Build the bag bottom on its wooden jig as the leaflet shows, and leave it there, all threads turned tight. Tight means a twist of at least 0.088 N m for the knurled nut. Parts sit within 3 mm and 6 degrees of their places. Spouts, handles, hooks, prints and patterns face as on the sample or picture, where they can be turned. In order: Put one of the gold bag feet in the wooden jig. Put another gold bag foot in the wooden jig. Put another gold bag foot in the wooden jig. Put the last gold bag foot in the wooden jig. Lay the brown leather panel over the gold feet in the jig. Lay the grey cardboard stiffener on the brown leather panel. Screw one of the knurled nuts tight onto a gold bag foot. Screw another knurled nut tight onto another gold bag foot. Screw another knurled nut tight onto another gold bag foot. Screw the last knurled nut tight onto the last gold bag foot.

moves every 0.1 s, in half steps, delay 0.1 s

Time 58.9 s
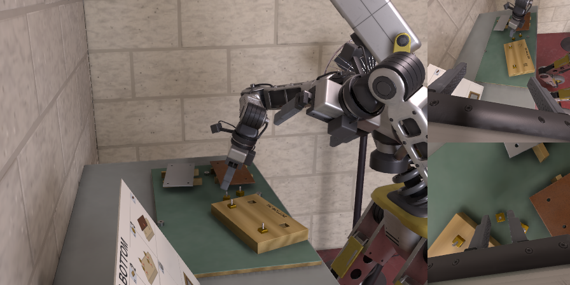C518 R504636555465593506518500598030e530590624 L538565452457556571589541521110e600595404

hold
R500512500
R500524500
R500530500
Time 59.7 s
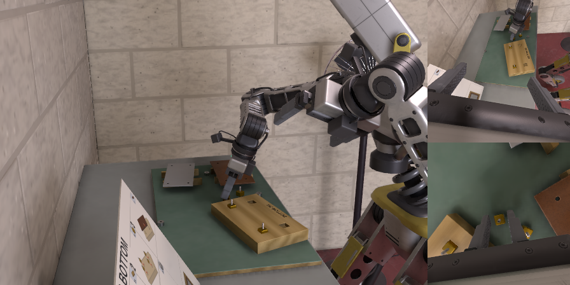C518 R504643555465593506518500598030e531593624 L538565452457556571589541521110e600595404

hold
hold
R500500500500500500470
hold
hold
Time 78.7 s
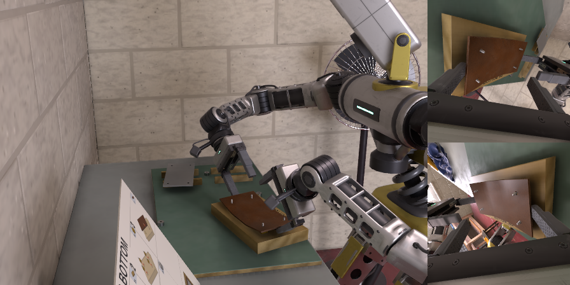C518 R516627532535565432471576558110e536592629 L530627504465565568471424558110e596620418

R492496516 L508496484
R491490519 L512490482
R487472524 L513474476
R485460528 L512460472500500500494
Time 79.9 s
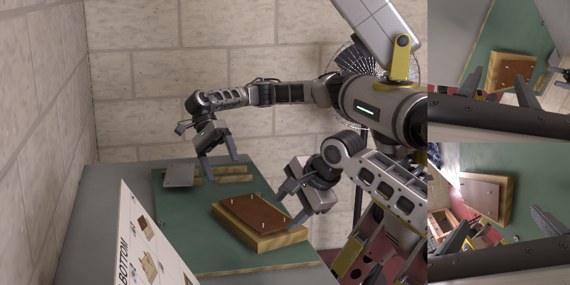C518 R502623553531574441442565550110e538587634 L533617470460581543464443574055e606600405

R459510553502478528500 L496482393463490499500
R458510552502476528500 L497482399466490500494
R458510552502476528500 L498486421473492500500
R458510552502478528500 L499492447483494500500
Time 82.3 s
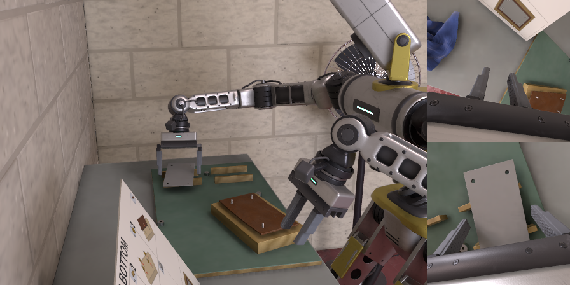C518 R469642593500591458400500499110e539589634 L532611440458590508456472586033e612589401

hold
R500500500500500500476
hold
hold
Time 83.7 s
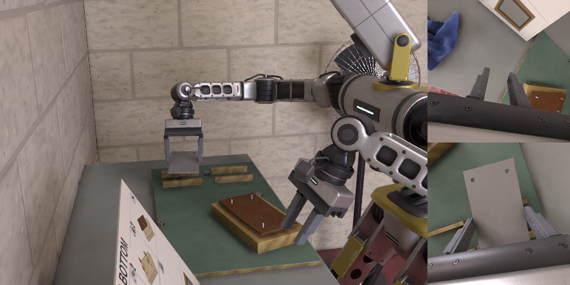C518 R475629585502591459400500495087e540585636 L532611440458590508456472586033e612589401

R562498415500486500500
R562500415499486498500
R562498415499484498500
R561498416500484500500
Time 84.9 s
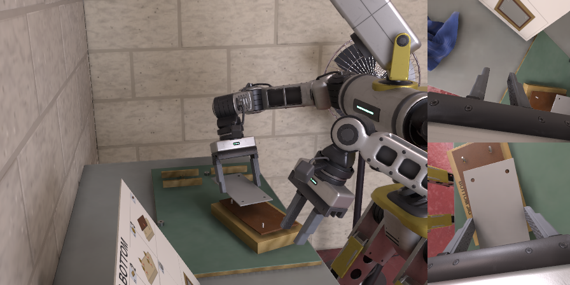C518 R515628528516591462408500462087e527589619 L532611440458590508456472586033e612589401

R546514436499488498500
R527522462497494500500
R510528486498498501500
R502518499
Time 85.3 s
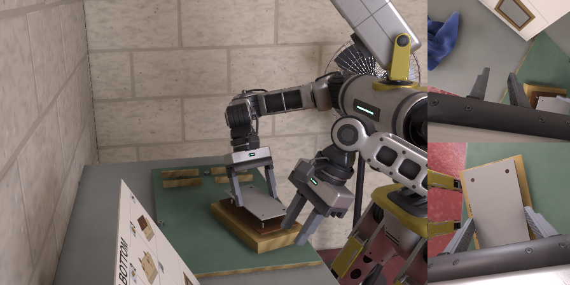C518 R523631517519591463411500455087e523592608 L532611440458590508456472586033e612589401

R500506500
hold
hold
R500506500
R500512500
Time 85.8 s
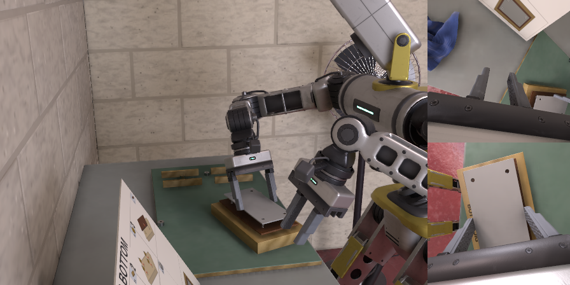C518 R523633517518591463411500455087e523593608 L532611440458590508456472586033e612589401

R500516500
R500514500
R500512500
R500512500
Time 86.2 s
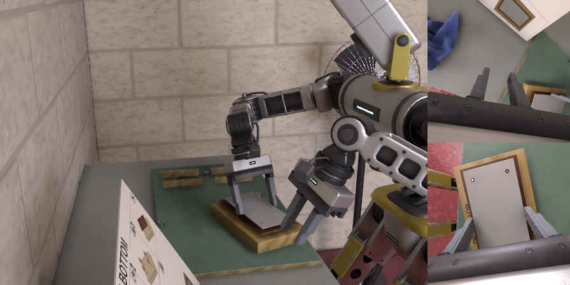C518 R523636517519591463411500455087e523594608 L532611440458590508456472586033e612589401

hold
hold
hold
R498500501500500500511
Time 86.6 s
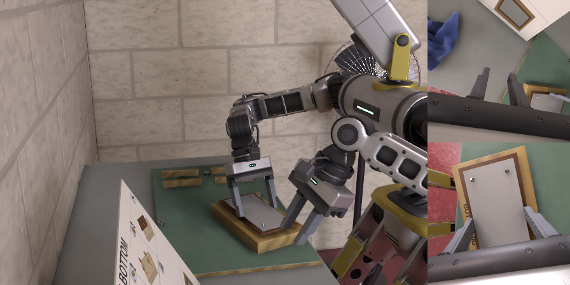C518 R523638517519591463411500455087e524595608 L532611440458590508456472586033e612589401

hold
hold
hold
R500498500
R500484500
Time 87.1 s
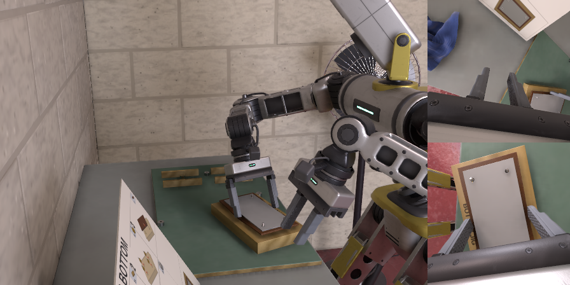C518 R523638517519591463411500455098e524595608 L532611440458590508456472586033e612589401

R501468502500498500495
R503464515501486504500
R505468528503474508493
R505482535504468509500
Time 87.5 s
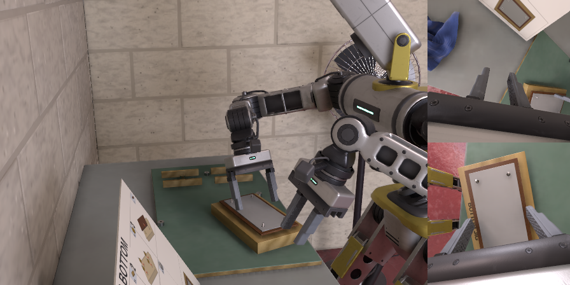C518 R524632518519591464413499451093e523592609 L532611440458590508456472586033e612589401

R505496538504466509494
R505502538502464510500
R505502538502464510494
R505502538505464511500
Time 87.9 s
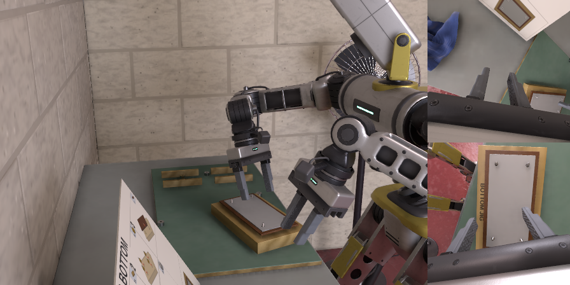C518 R525630525520593471426495433081e524590612 L532611440458590508456472586033e612589401

R503502539505464511493
R503502539504464509500
R503502539504464509494
R503502539504464512500
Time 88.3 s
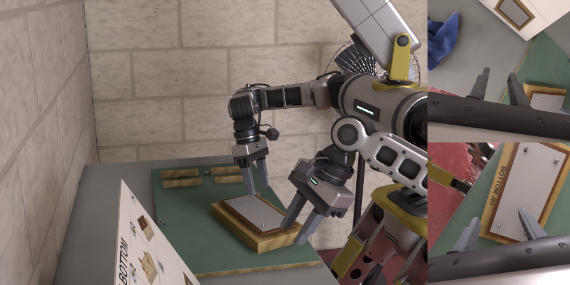C518 R526630535519596480451492413068e526588616 L532611440458590508456472586033e612589401

R503502539504464512494
R505500538504464509500
R505500538504464509494
R502502538504464512500
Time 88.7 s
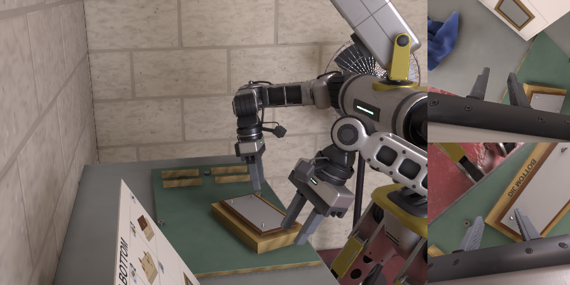C518 R527631543516598487477491403056e528587621 L532611440458590508456472586033e612589401

R502502538504464512493
R503500539505464511500
R502500538504464509494
R502502538504464509500
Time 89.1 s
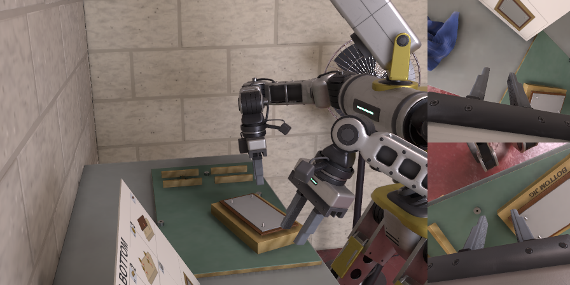C518 R527631552510599494506493400043e531586626 L532611440458590508456472586033e612589401

R502504538505464511494e518488526
R502510538504464512500e524490530
R501518533502468510500e525496529
R501528522502480506500
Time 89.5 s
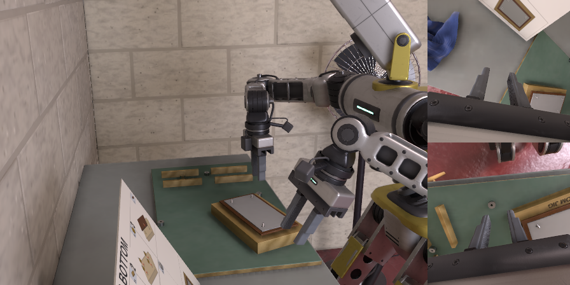C518 R528632560502600499533498406031e536584632 L532611440458590508456472586033e612589401

R501534509501492502500
R501522502
hold
R500500500500500500500
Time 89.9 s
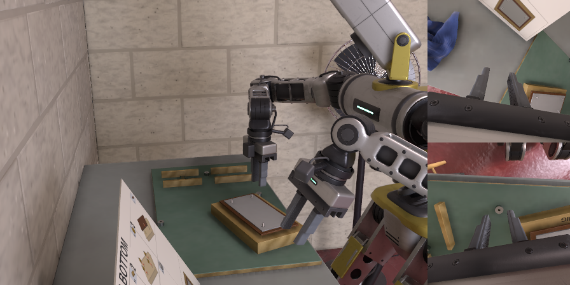C518 R528638563500600500542500409031e539585635 L532611440458590508456472586033e612589401

hold
R500502500
R502514499
R502526499
R500530500
R500530500
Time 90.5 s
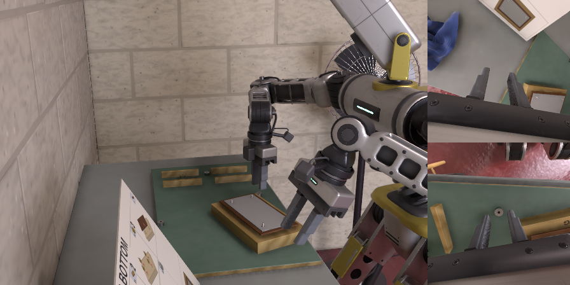C518 R528641563500600500542500409031e539586635 L532611440458590508456472586033e612589401

R499526498
R500520500
R500510500
hold
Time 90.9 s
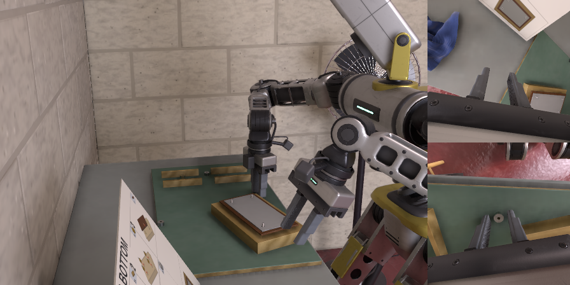C518 R528646563500600500542500409031e539589634 L532611440458590508456472586033e612589401

hold
R502500499500500500469
hold
hold
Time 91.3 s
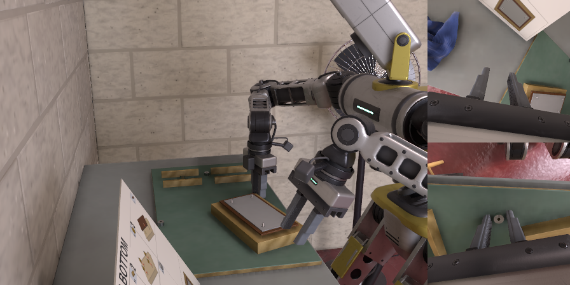C518 R528647563500600500542500409016e539589634 L532611440458590508456472586033e612589401

hold
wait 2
R500486500
R500466500
R498440497500496500500
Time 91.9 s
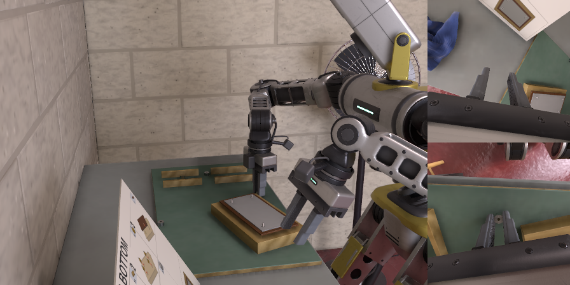C518 R529646563500600500542500409015e539588634 L532611440458590508456472586033e612589401

R496424491500490500500
R494434477500478500500
R493456469500470500500
R489476464500466500500
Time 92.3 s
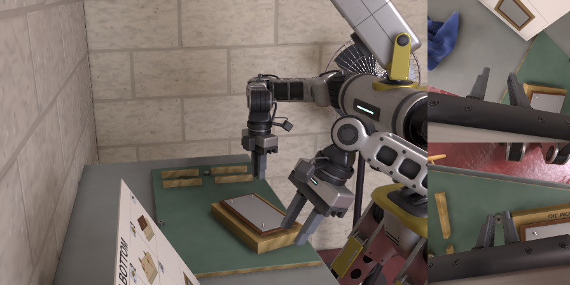C518 R528630559499600499553500415015e536584632 L532611440458590508456472586033e612589401

R489488464500464500500
R489492464500464500500
R489494464500464500500
R489494464500464500500
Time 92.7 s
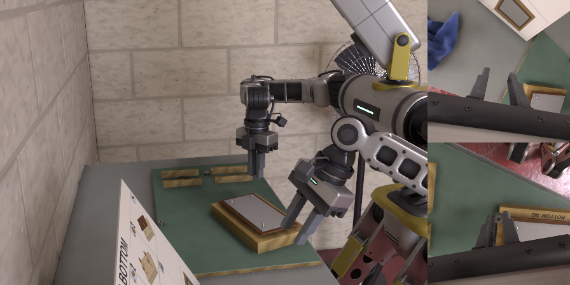C518 R525627551500600499573500432015e529583624 L532611440458590508456472586033e612589401

R489494464500466500500
R491494463498466501500
R491494463498464501500e482490464
R490500465500466500500
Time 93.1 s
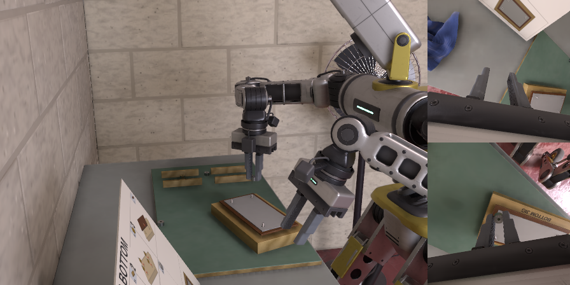C518 R523626543500600499589500454015e525583616 L532611440458590508456472586033e612589401

R490508468500470500500
R495520479498480501500
R499526491498492501500
R499518498
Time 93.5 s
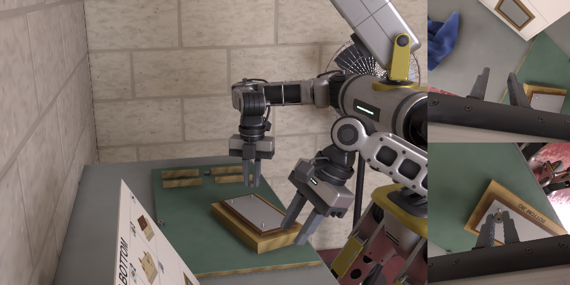C518 R521629538500600499596500472015e522583610 L532611440458590508456472586033e612589401

R498506501500500500500
hold
hold
R502506499500496500500
R502512499500490500500
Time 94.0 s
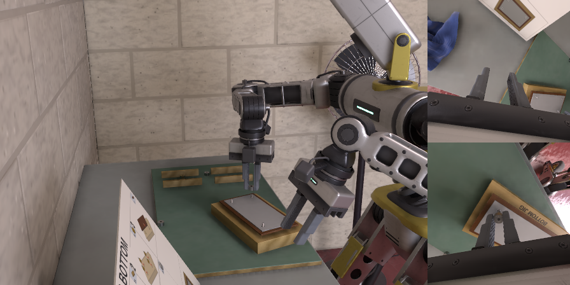C518 R521631538500600499596500472015e522584610 L532611440458590508456472586033e612589401

R502514499500486500500
R500512500500488500500
hold
R500502500
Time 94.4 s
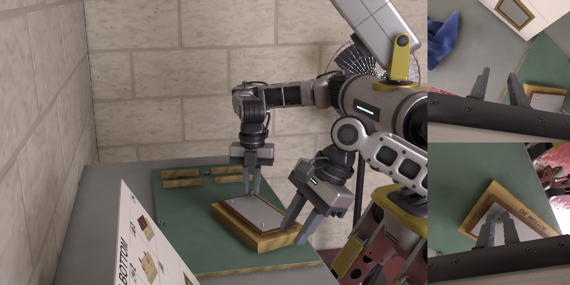C518 R521633537500600499598500481015e522586610 L532611440458590508456472586033e612589401

hold
hold
R500504500
R500510500
R500514500
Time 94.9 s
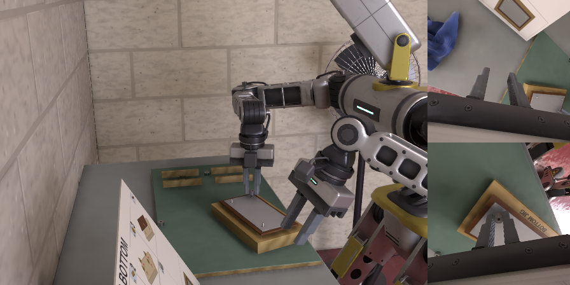C518 R521634537500600499598500481015e522586610 L532611440458590508456472586033e612589401

R500512500
hold
R500504500
hold
hold
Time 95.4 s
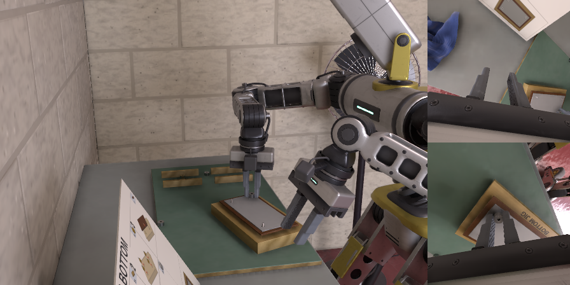C518 R521636537500600499598500481015e522587610 L532611440458590508456472586033e612589401

R500504500500546500500
R500504500500592500500
R500504500499608498500
R500504500499610498500
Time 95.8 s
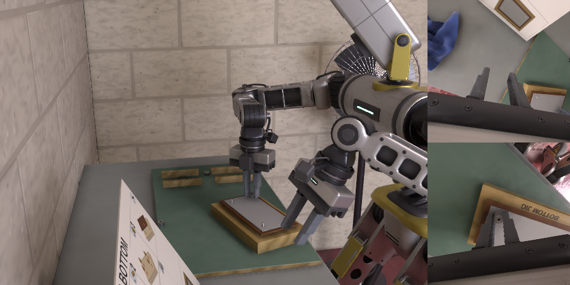C518 R521636537499600499581500441015e523587610 L532611440458590508456472586033e612589401

R500504500500612497500
R500504500502612499500
R500504500500612500500
R500504500500612500500
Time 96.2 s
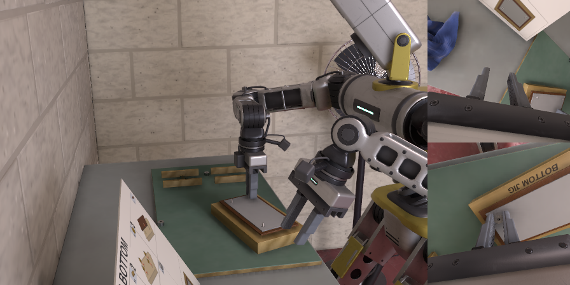C518 R521636538500600500521500402015e523590609 L532611440458590508456472586033e612589401

R500504500500612500500
R500504500500612500500
R500504500499612498500
R500504500499610498500
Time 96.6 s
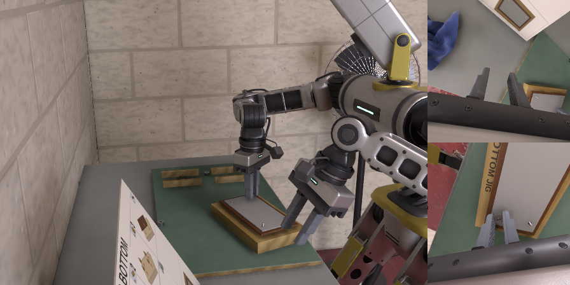C518 R521636538500600500434500425015e523592609 L532611440458590508456472586033e612589401

R502504499500610500500
R502504499500612500500
R500504500500612500500e498492501
R500502500500612500500
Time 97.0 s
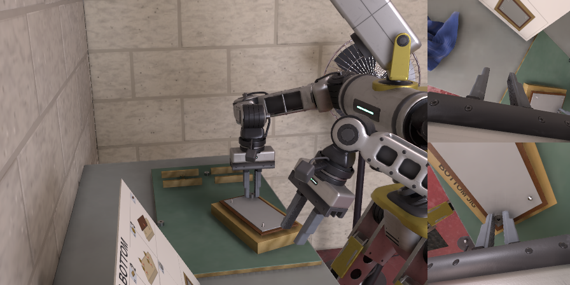C518 R521636538500600500400500499015e524594608 L532611440458590508456472586033e612589401

R500502500499612498500e501496504
R500502500499612498500
R500502500500612500500
R500502500500610500500
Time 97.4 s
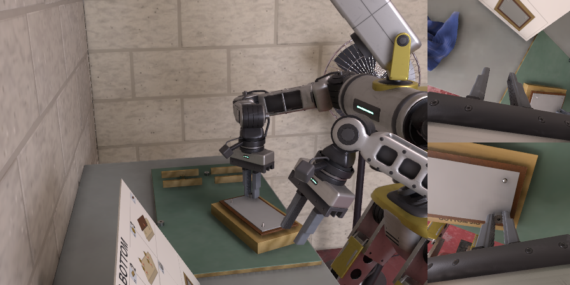C518 R521636538501600500432501574015e524593609 L532611440458590508456472586033e612589401

R500502500500610500500e498490501
R500502500502612499500
R500502500502612499500
R500502500500610500500
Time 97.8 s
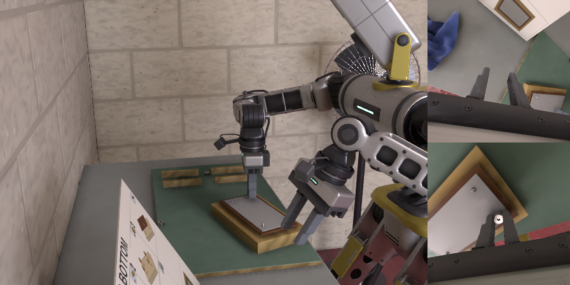C518 R521636538501600500509500600015e523593609 L532611440458590508456472586033e612589401

R500502500500610500500
R500502500500610500500
R500502500500610500500e502508499
R500502500499602498500
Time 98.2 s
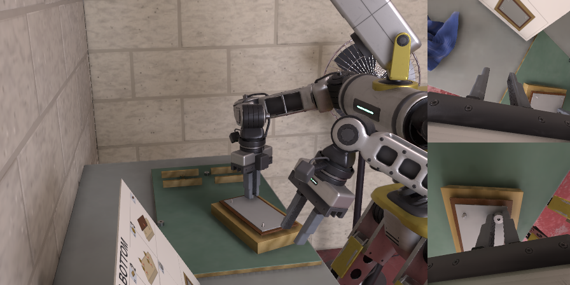C518 R521636538500600499580500560015e524596608 L532611440458590508456472586033e612589401

R500502500499564498500
R500502500500524500500
hold
hold
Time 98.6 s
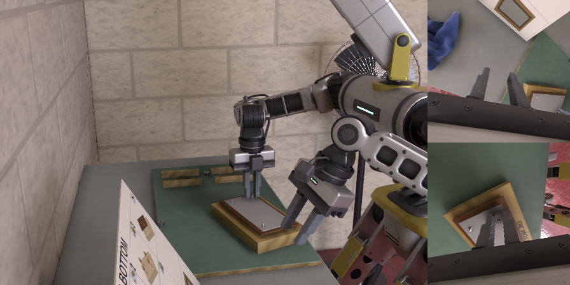C518 R521636538500600499597500524015e524597608 L532611440458590508456472586033e612589401

R500502500500498500510
hold
hold
hold
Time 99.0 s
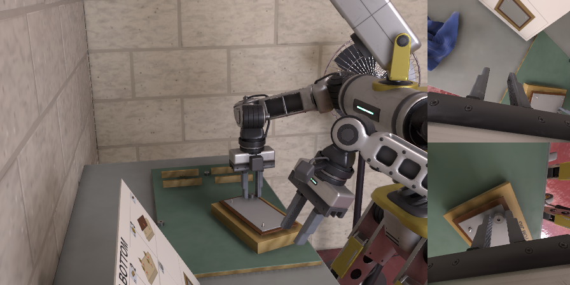C518 R521636538500600499597500525025e524597608 L532611440458590508456472586033e612589401

R500500500500492500500
R500500500500454500500
R500500500500412500500
R500500500500394500500
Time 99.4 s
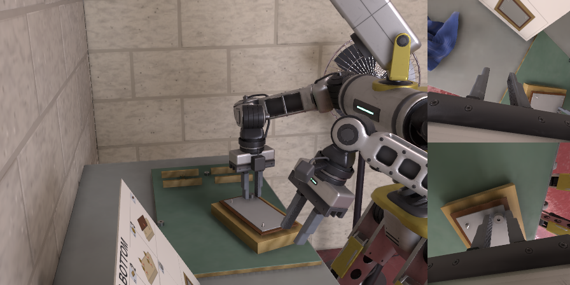C518 R521636537500600499588500547025e524596608 L532611440458590508456472586033e612589401

R500500500500390500500
R500500500500390500500
R500500500498390501500
R500500500498390501500
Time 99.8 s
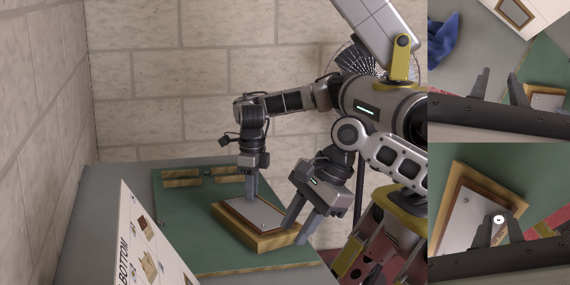C518 R521636537501600500535500594025e524594609 L532611440458590508456472586033e612589401

R500500500500390500500
R500500500500390500500
R500500500498388501500
R500500500498388501500
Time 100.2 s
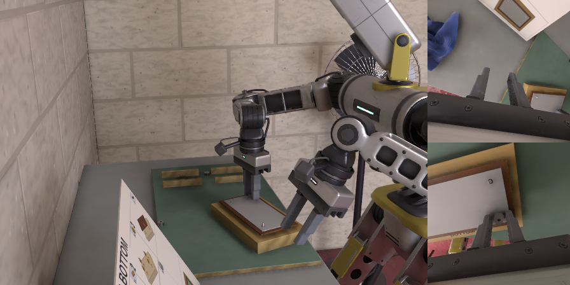C518 R521636537501600500445501583025e523592609 L532611440458590508456472586033e612589401

R500500500501390502500e496482501
R500500500501390502500
R500498500500390500500
R500500500500390500500
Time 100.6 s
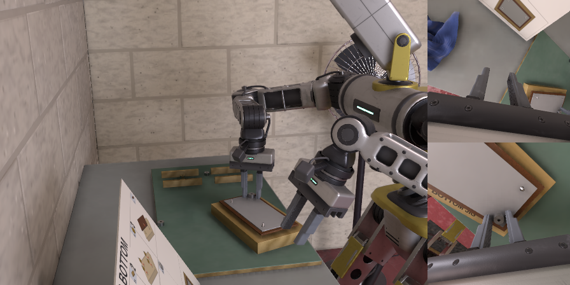C518 R521636538500600500401500515025e523589609 L532611440458590508456472586033e612589401

R500500500500390500500
R500500500500390500500
R500500500500390500500
R500500500500390500500
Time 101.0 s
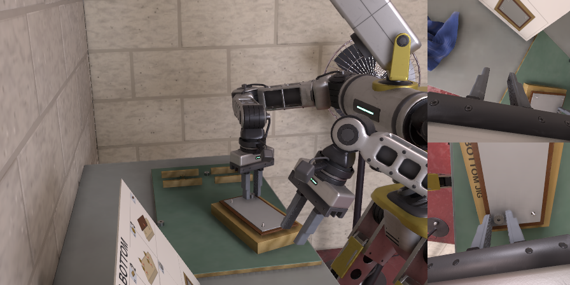C518 R521636538500600500423500437025e522587609 L532611440458590508456472586033e612589401

R500500500500390500500
R500500500500390500500
R500500500500390500500
R500500500500390500500
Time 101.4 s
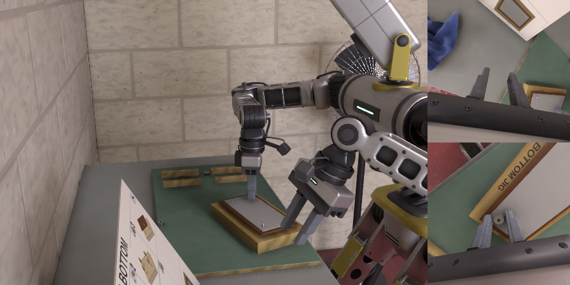C518 R521636538500600500495500400025e522586610 L532611440458590508456472586033e612589401

R500500500500390500500
R500500500500390500500
R500500500500390500500
R500500500500390500500
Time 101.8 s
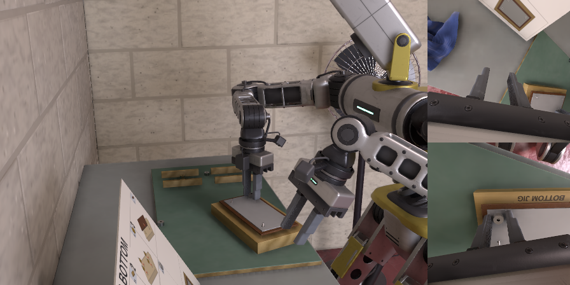C518 R521636537500600499570500429025e522585610 L532611440458590508456472586033e612589401

R500500500500396500500e498486501
R500500500500436500500
R500500500500478500500
hold
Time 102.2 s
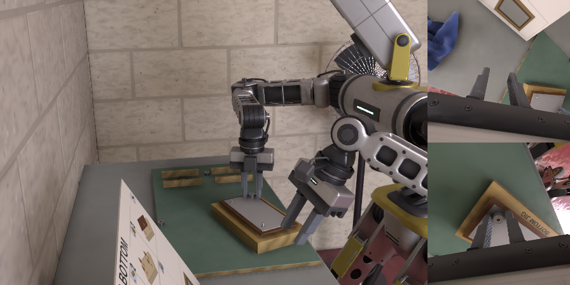C518 R521636537500600499598500481025e522583610 L532611440458590508456472586033e612589401

R500500500500500500475
hold
hold
hold
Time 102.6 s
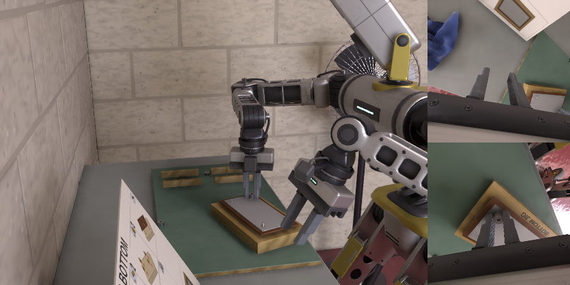C518 R521636537500600499598499482015e522583610 L532611440458590508456472586033e612589401

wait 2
R500500500500546500500
R500500500500592500500
R500500500500608500500
R500500500500610500500
